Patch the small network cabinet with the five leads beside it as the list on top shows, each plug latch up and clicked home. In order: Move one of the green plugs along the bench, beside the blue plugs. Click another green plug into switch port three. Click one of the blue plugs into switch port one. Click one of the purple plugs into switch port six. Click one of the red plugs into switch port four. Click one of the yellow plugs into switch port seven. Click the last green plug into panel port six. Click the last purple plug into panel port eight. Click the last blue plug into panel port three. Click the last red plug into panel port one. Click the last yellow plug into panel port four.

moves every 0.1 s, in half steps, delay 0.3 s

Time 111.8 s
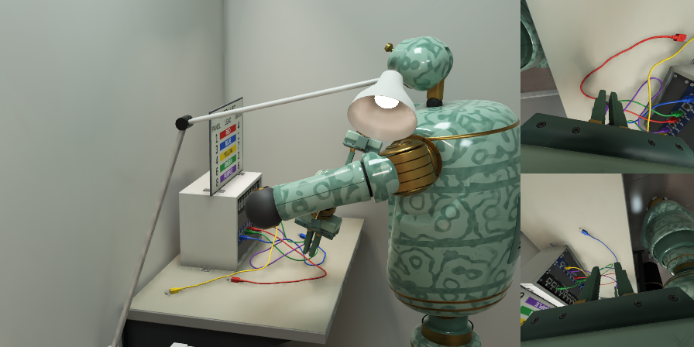C514 R566622742463590477593533482026e654590774 L534658677480593530417468546008e505605600

R450494430507442523500 L503480528521544501500
R450494430502442524500 L501478528520546498500
R451496433498442525500 L501478528520546496500
R459496440496444524500 L501474528521546494500
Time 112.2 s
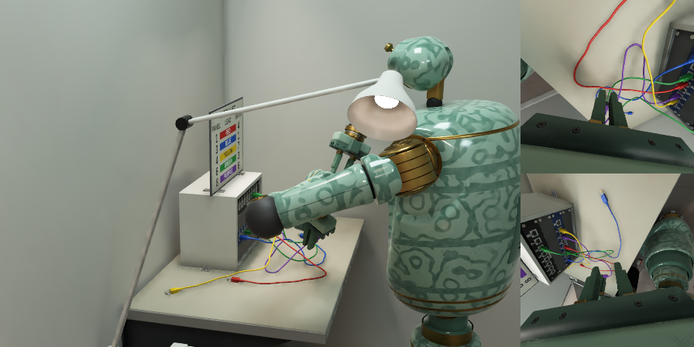C514 R554621728460585466583549526026e636606773 L535654683492587549438457566008e506607592

R467500447494446523500 L502472526519546494500
R475508456493454521500 L501474523517540493500
R482516460493466515500e469544468 L501478522515534492500
R490526461496480507500 L501482515511526493500
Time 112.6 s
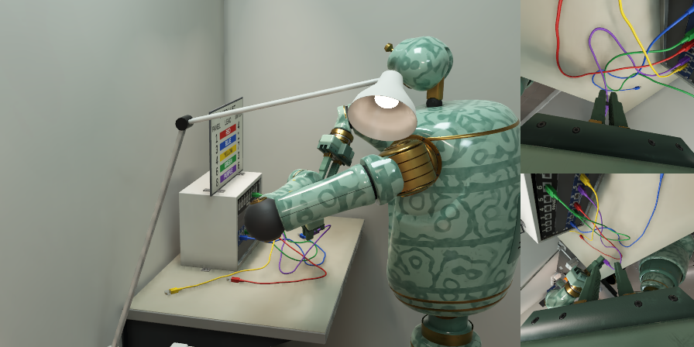C514 R545621715465577447555563555026e621617767 L535649689514579560462449577008e505606587

R493536459499490504500 L501488509506516496500
R496536461
R499532466 L502498501502502501500
R498524474
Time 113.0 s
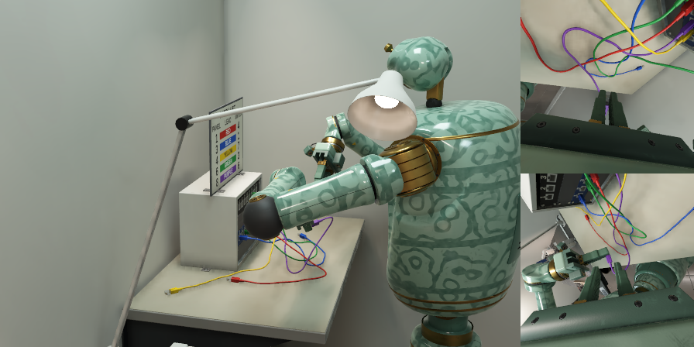C514 R542627706470573439539568562026e616625761 L534645693530573562474444579008e505605587

R499514485
R500506494
R501500498
hold
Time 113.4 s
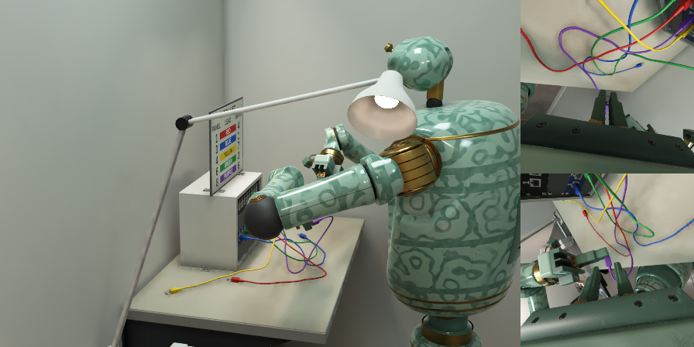C514 R541632700469573439539568562026e615630757 L534645693531572562475443578008e505605587

hold
R501506492499498502500
R501514484
R500522475499498502500
R498528468499498504500
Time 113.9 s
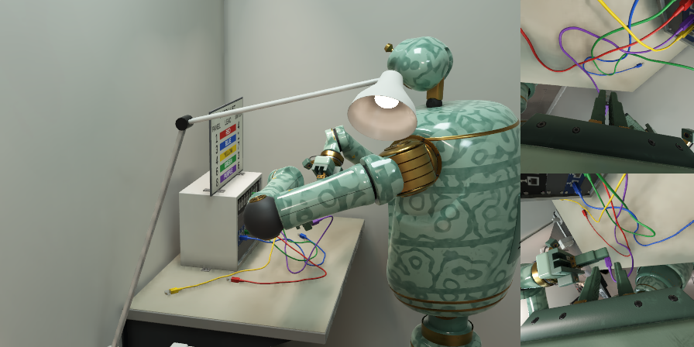C514 R541633699469572438538569562026e615630756 L535645693530572562475443578008e505605587

R499526472499498504500
R499520478e502522475
R499514485
R499506489
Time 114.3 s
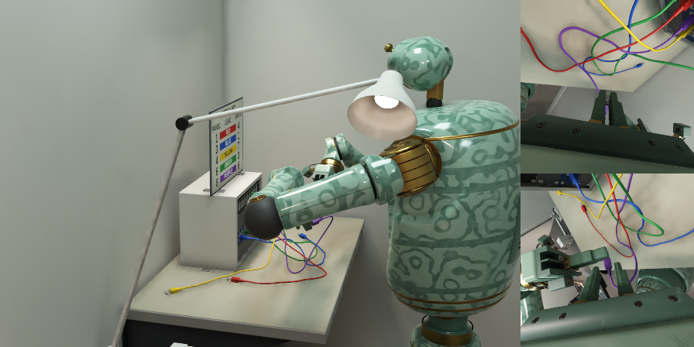C514 R541638693469571437536570562026e616635751 L535645693530572562475443578008e505605587

R501502496
hold
hold
R500500500500500500474
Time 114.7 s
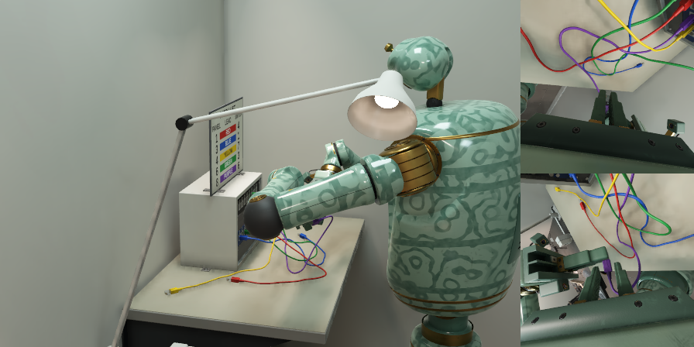C514 R540641691469571437536570562026e616638749 L535645693530572562475443578008e505605587

hold
hold
hold
hold
hold
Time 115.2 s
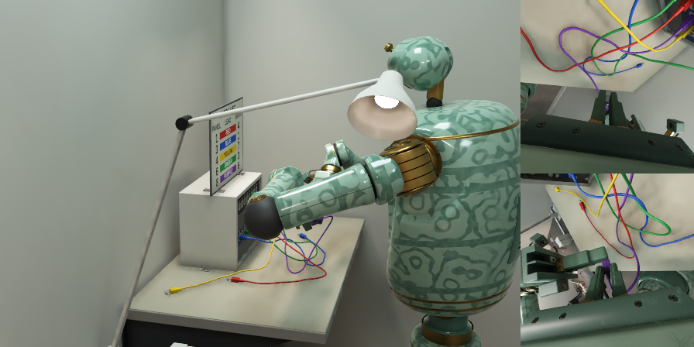C514 R540641691469571437536570562013e616638749 L535645693530572562475443578008e505605587

L500500500500500500518
hold
hold
hold
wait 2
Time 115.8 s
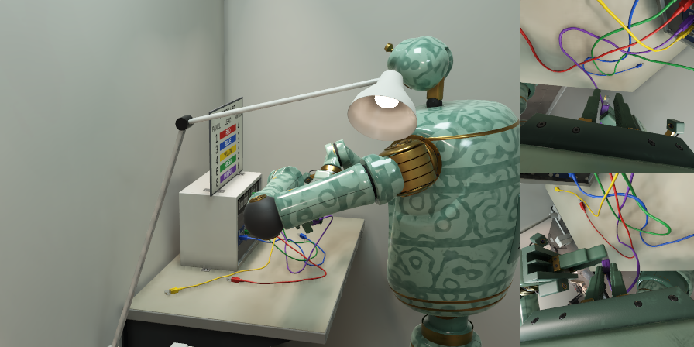C514 R540641691469571437536570562013e616638749 L534645693530572562475443578026e505605587

L499494496
L497488490
L492478480
L485466470498498499500
R499496504504498501500 L479462461496492499500
R494490513510498501500 L473462455492482497500
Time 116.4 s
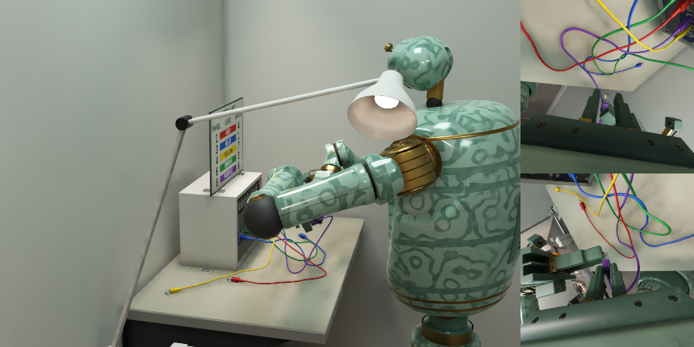C514 R540641691469571437536570562013e616638749 L533642691530572562475443578026e505604585

R485482526518496504500 L466466450489470496500
R477476543527494507500 L462476451483458494500
R468468557537494508500 L461484453480450491500
R459458571547494512500 L460488450479446487500
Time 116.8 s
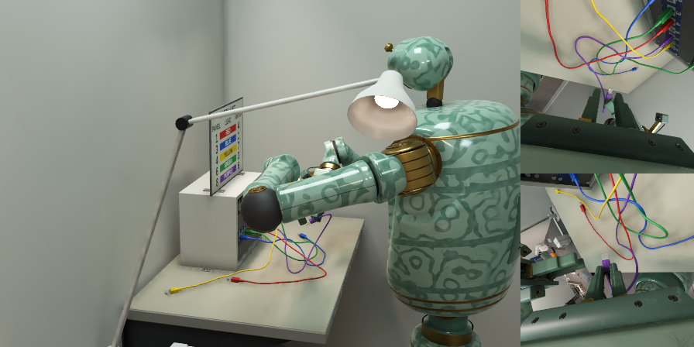C514 R539639694469575442533566568013e613634751 L527634681523575562463448577026e504596575

R455456578550494515500e451440526 L458490450480444485500
R454456579552498515500e461450516 L458488450482442483500
R453462581550500519500 L460488450486442480500
R453472581550502521500 L460488450489442477500
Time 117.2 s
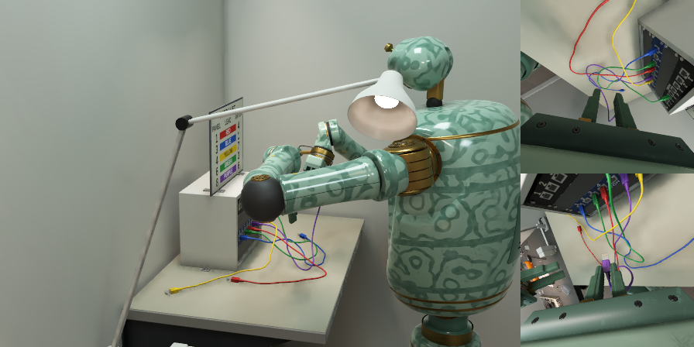C514 R530631709464587467525543587013e602621758 L518631670506583556430464562026e505588568

R455490576546504520500 L460486450491442476500
R455510563538506517500 L458484450493444477500
R461524548526506515500 L461484453497448478500
R466530531516504510500e501536477 L467484459500454481500
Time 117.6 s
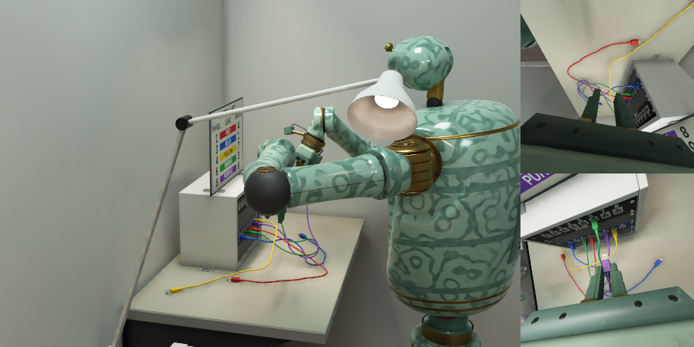C514 R520625726451587501522511597013e598616759 L509628659497587549405483526026e507582560

R473526516 L474486470501464485500
R479520506501500503500 L482492479501476490500
R486512504 L491496489500486494500
R493504502
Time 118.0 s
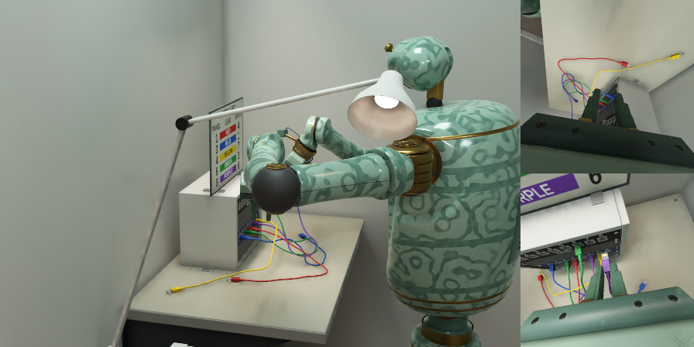C514 R511630734445582514525500597013e597622755 L501625650494588547400498492026e511580552

R496500501 L500498500
hold
hold
hold
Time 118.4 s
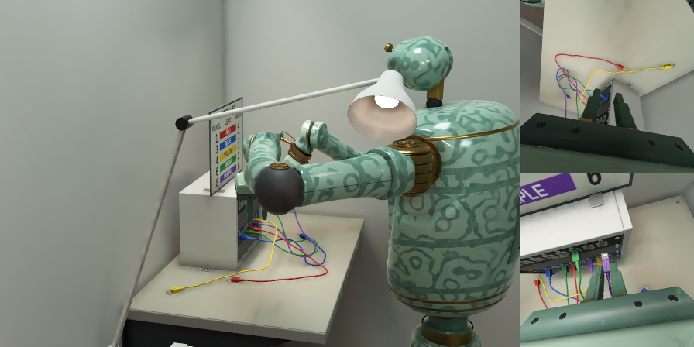C514 R509632735444582514524500597013e597623754 L500625648494588546401501485026e512579551

R497500501499500502500
R491500501497498501500
R487500502
R486498504499498502500
R486498504
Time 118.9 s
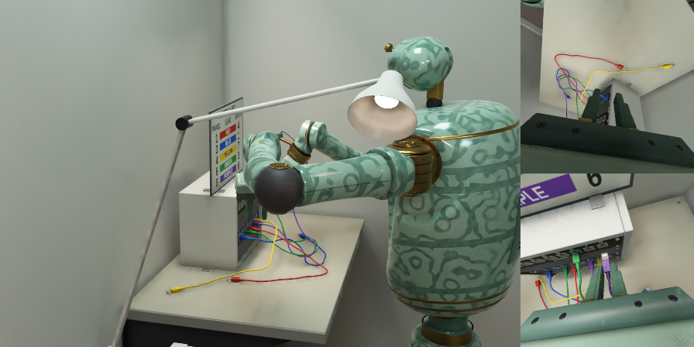C514 R508632735444582513524501597013e596623754 L500625648494588546401500486026e512579551

R489498502
R489500502
R491498501
hold
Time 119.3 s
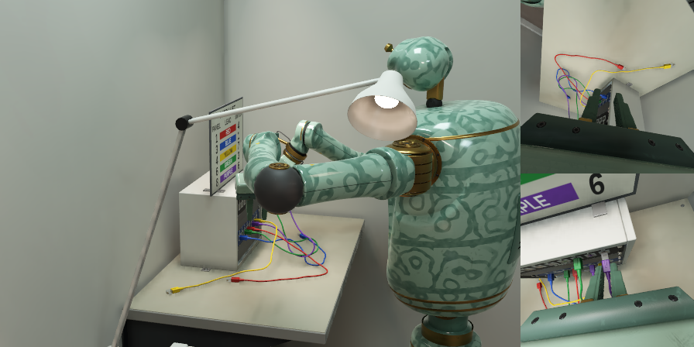C514 R505632736443581512523501597013e595622753 L500625648494588546401500486026e512579551

R496500501
hold
hold
R491500501
R484500503
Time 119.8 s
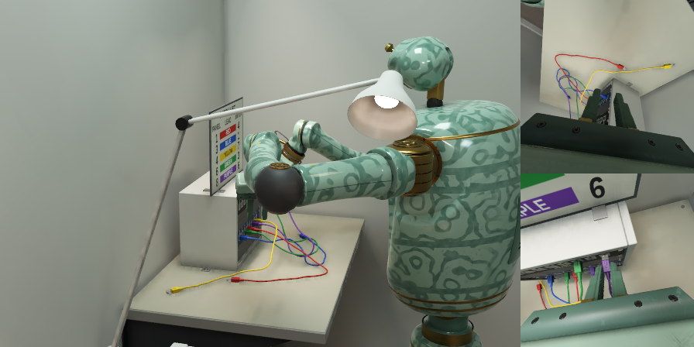C514 R504632736444582512523501597013e594622753 L500625648493588546401500486026e512579551

R482500504
R480500504
R475500506
R473500506
hold
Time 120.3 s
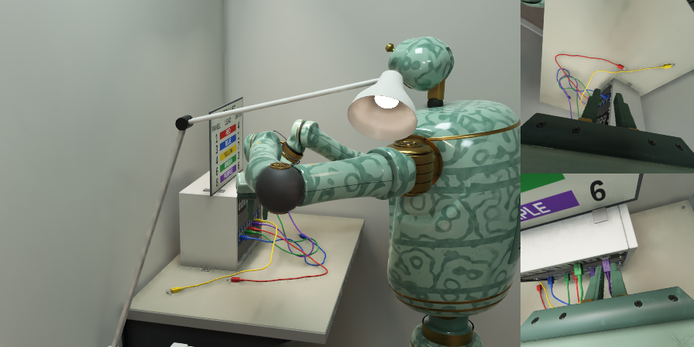C514 R503632737444582512523501597013e592621752 L500624648493588546401500486026e512579551

hold
hold
R486500504
R491500501
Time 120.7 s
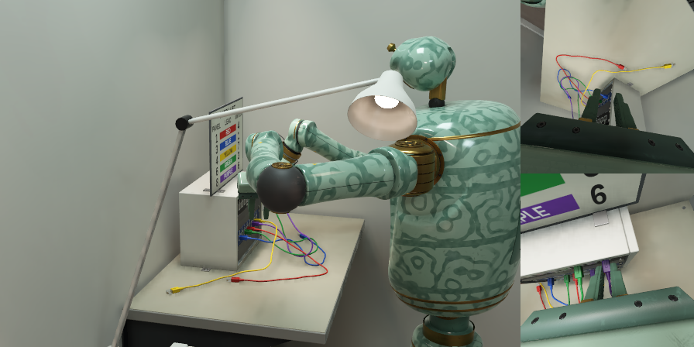C514 R502632737445583512523501597013e591621752 L501624648493588546401500486026e512579551

R498500499
R503500497
R503500497
hold
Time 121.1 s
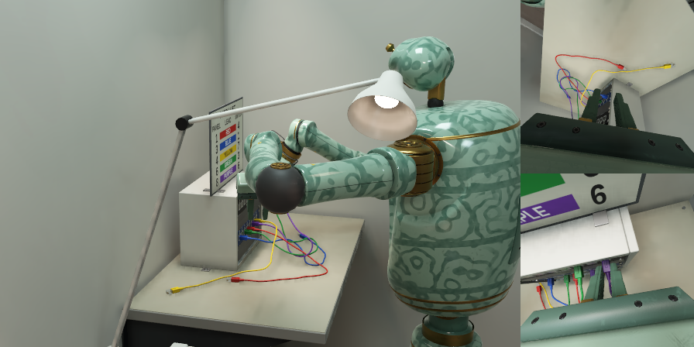C514 R502632737444582512523501597013e592621752 L500624648493588546401500486026e512579551

hold
R503500497500500500510
R503500497500500500504
hold
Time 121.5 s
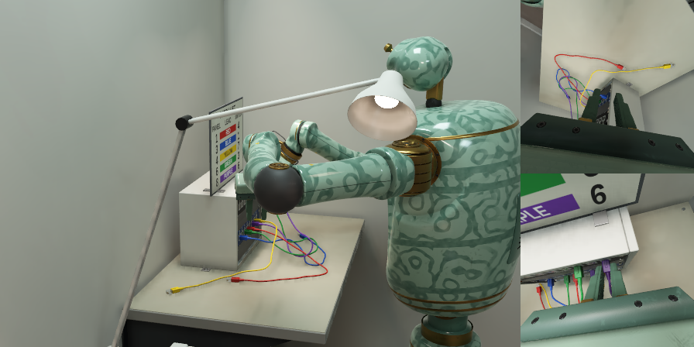C514 R502632737443581512523501597013e593621753 L500625648494588546401500485026e512579551

R502498501
hold
hold
hold
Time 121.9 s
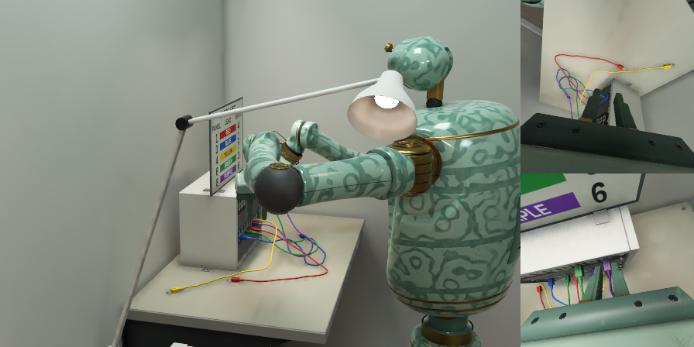C514 R502632737443581512523501597017e593621753 L500625648494588546401500486026e512579551

R503494499
R504486499
R513474498500502500500e497494501
R527464496500506500500
R544462494500514500500
R562466498500524500503
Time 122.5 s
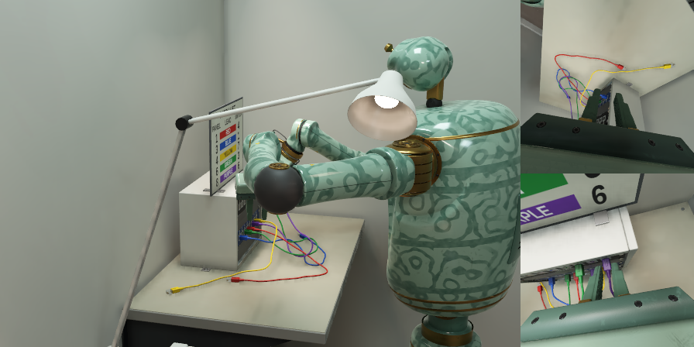C514 R503630737443581513523501597017e593620753 L500625648494588546401500486026e512579551

R577476503500538500500
R583486509501548498506
R580492519501556498500e522424554
R576500530501558498500e524396559
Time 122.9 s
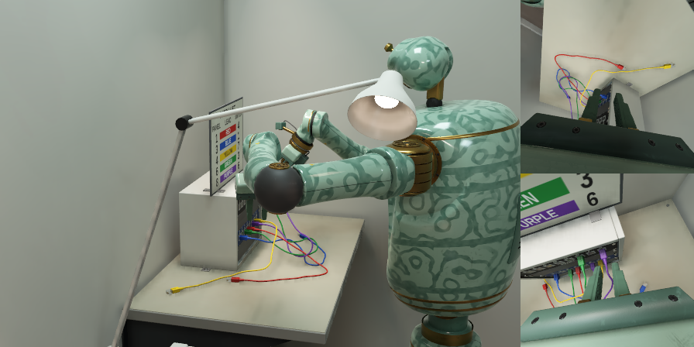C514 R514622736445581521537501593020e596617758 L500625648494588546401500486026e512579551

R564516536501554498500e523414544
R547532535501546498500e519444525
R533552526499534497500e515482511
R522568516499524497500e513522500
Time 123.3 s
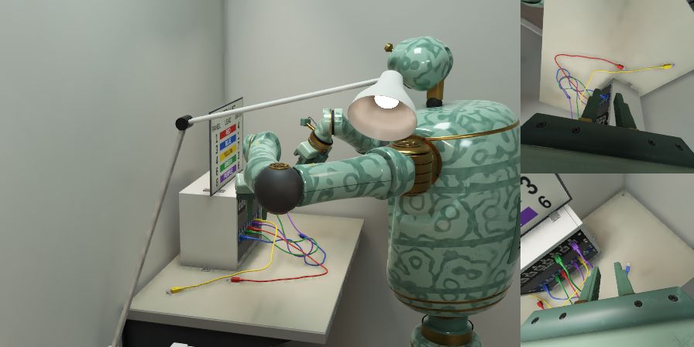C514 R531622741458581541571501571026e602600769 L500625648494588546401500486026e512579551

R513584506500514500500
R506592502500508500500
R504594501500506500500
R501588503500504500500
